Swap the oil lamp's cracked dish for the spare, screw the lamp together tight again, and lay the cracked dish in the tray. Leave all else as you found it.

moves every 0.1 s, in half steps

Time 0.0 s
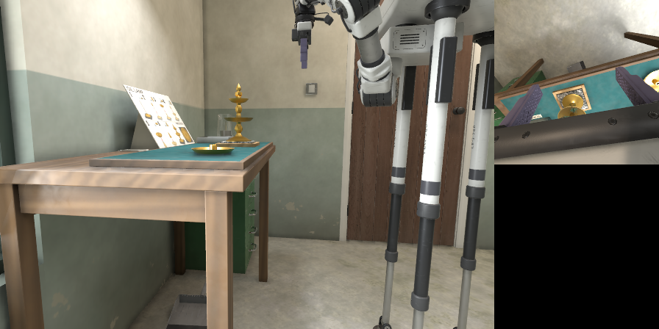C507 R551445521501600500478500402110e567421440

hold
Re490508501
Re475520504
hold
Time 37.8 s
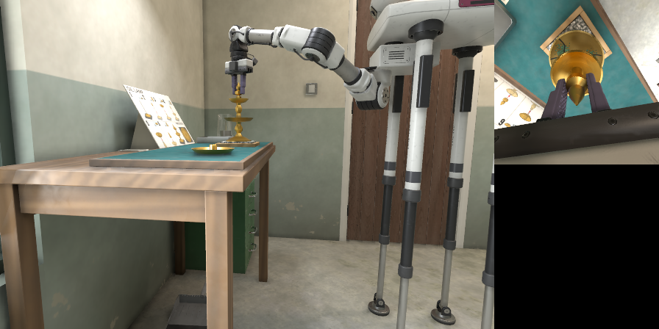C507 R491467556500600499581499441029e559432502

R500496500502386501500e516470504
R502494501502386501500e511482501
R502494501502386501500e504494500
R502494501502388501500e503496499
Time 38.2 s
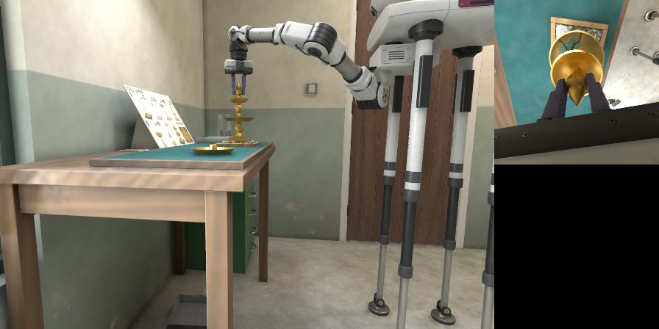C507 R491467556501600499598499519029e561428503

R502494501502388501500e501502498
R502494501501386503500
R502492501502386501500e498504499
R502492501502386501500e498502499
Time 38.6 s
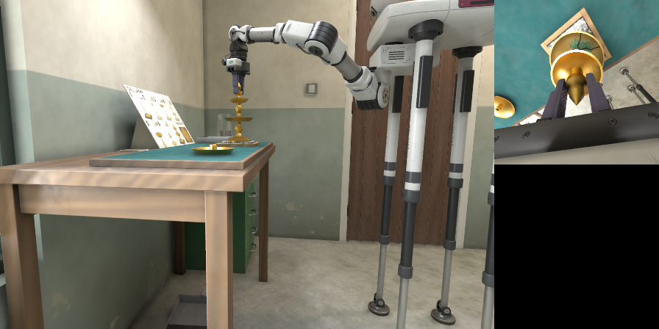C507 R491467556500600500544500590029e561428503

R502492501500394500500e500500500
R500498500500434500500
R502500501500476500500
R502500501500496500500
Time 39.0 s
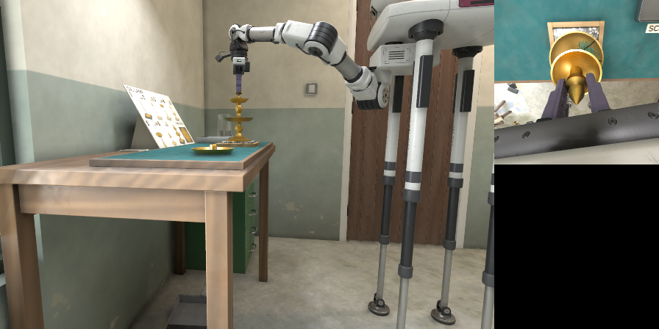C507 R491466556500600500495500600029e561428503

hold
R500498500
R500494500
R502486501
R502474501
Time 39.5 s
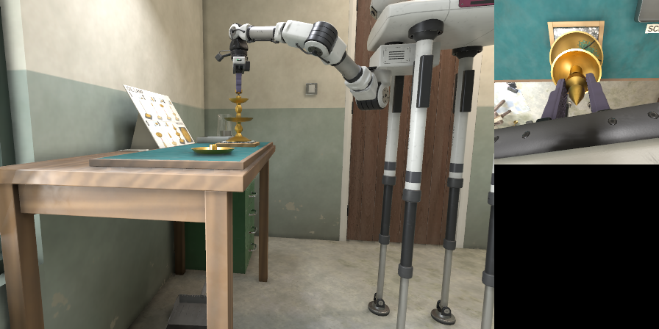C507 R491465556500600500495500600030e561427503

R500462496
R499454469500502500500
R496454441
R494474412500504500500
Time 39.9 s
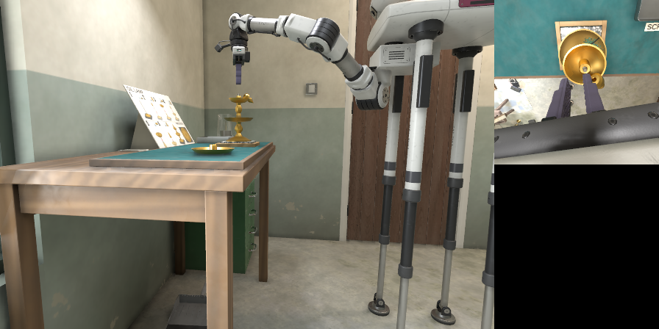C507 R491456550500600500496500600020e563424503

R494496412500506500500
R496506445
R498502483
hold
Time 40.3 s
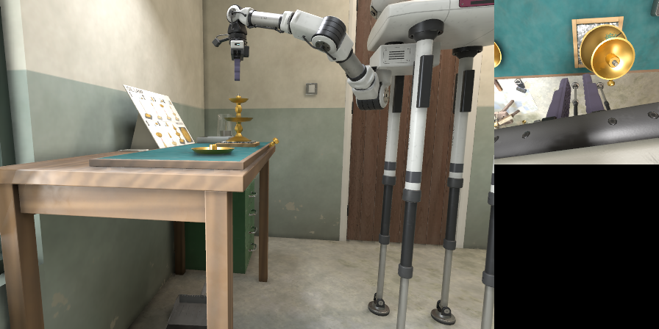C507 R490456538500600501498499600020e566425498

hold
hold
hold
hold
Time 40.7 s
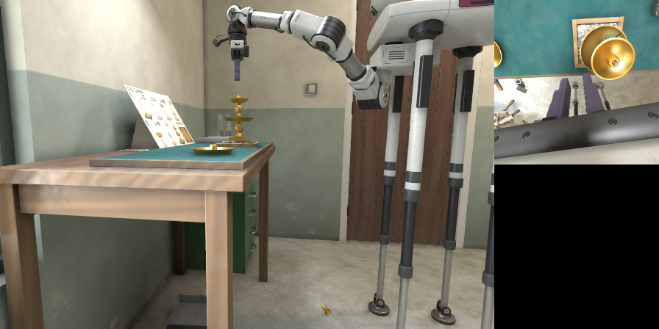C507 R490456538500600500498500600020e566425498

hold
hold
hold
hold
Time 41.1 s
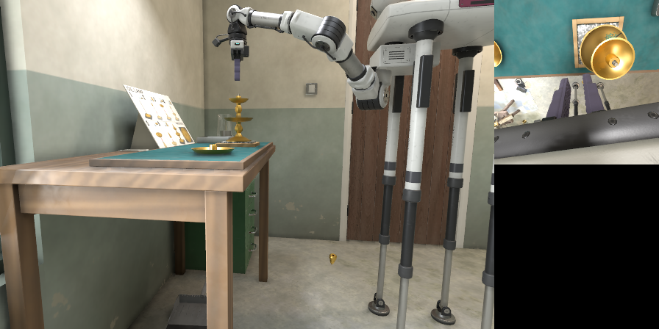C507 R490456538500600500498500600020e566425498

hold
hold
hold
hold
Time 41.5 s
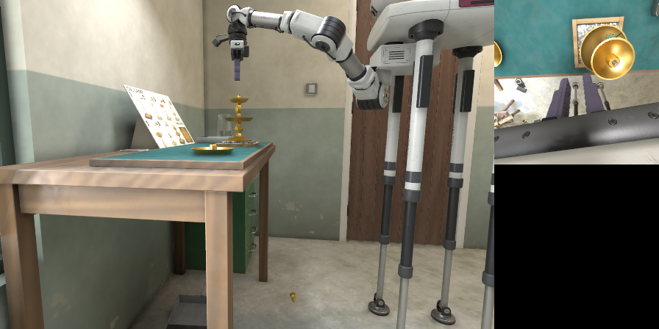C507 R490456538500600500498500600020e566425498

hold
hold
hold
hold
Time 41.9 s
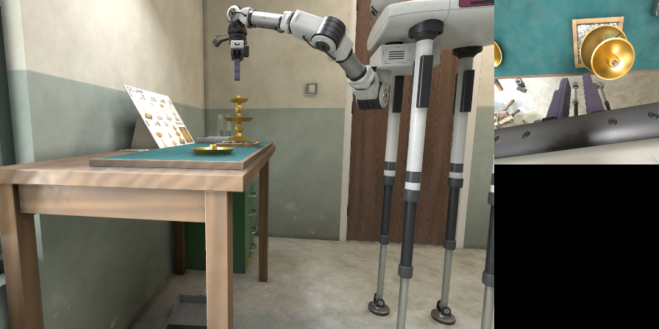C507 R490456538500600500498500600020e566425498

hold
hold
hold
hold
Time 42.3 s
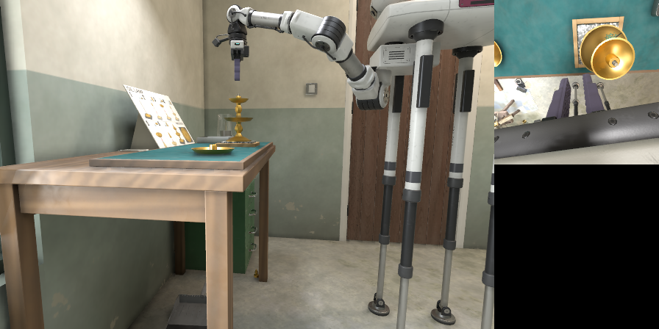C507 R490456538500600500498500600020e566425498

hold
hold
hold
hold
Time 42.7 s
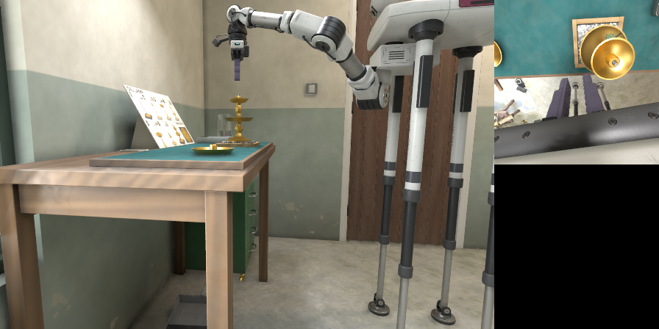C507 R490456538500600500498500600020e566425498

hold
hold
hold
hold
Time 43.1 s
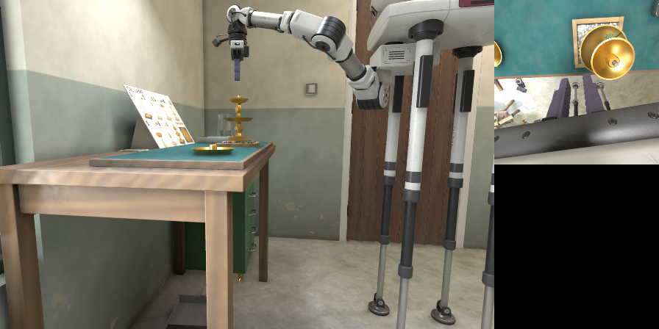C507 R490456538500600500498500600020e566425498

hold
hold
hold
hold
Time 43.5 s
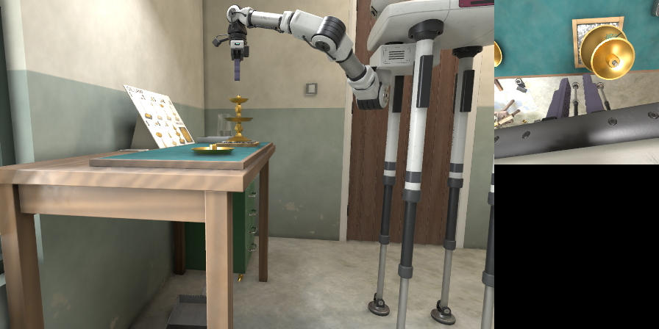C507 R490456538500600500498500600020e566425498

R513500505502502501540
R529500514501504503540
R552500526500504504540
R571500537500506504540
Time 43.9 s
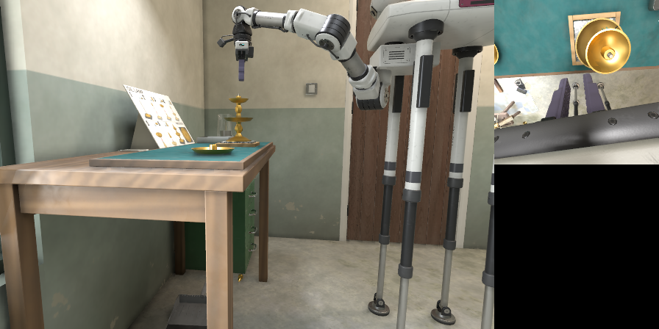C507 R496456541498600500500500600028e570424495

R585500545500508504540e529512464
R590500552501510507540e524518465
R591504555501510507533
R591504558501510507500
